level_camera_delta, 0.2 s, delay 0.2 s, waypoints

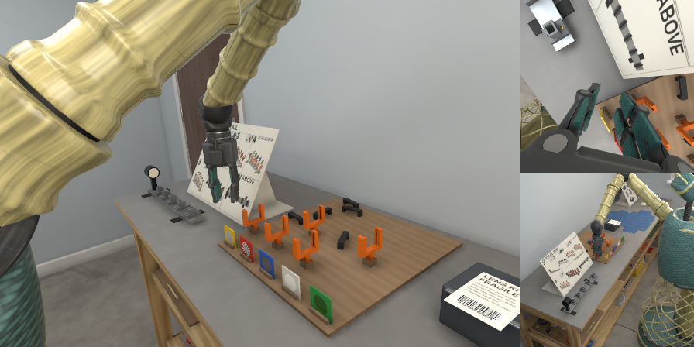R -119 303 820, 0 100 0, 99 0 -13, 36. Base. Camera 1284, -2 30 95, 100 8 0

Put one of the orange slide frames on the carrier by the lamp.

R555495455499536500499 B500500500
